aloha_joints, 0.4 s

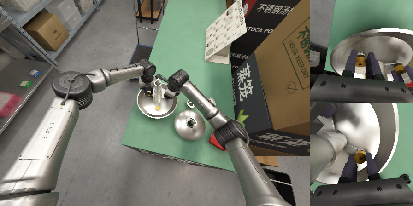R joints 49 15 -53 80 50 -91 -21, 580 -56 93, 7 18 -98, 93 -37 0, 23. L joints 82 12 -108 61 102 -75 -125, 594 66 93, -18 -2 -98, 14 -99 0, 24. Torso joints 467. Base. Camera 221 4 715, 43 3 -90, 6 -100 0
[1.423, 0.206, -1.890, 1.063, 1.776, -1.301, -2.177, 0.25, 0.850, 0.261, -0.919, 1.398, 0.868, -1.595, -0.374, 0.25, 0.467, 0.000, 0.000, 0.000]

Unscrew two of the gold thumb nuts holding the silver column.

[1.447, 0.315, -1.924, 1.229, 1.788, -1.104, -1.300, 0.00, 0.976, 0.237, -1.042, 1.203, 1.085, -1.599, -1.253, 0.00, 0.469, 0.000, 0.000, 0.000]
